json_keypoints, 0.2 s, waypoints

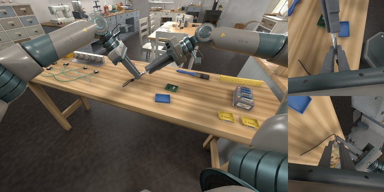R 567 -264 155, 34 74 -58, -19 66 73, 21. L 590 -214 122, -24 -52 -82, -91 42 0, 10. Camera 132 -38 419, 68 -31 -66, -42 -91 0
{"right": {"points": [525.6, -353.2, 223.9, 570.7, -277.7, 139.7, 563.0, -250.8, 169.7]}, "left": {"points": [619.4, -151.3, 220.1, 576.7, -207.7, 122.1, 604.3, -220.5, 122.1]}}

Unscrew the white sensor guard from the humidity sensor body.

{"right": {"points": [526.5, -350.7, 222.9, 561.0, -271.8, 136.8, 574.0, -251.8, 170.2]}, "left": {"points": [619.6, -151.1, 220.1, 581.5, -209.7, 122.1, 599.8, -218.3, 122.1]}}
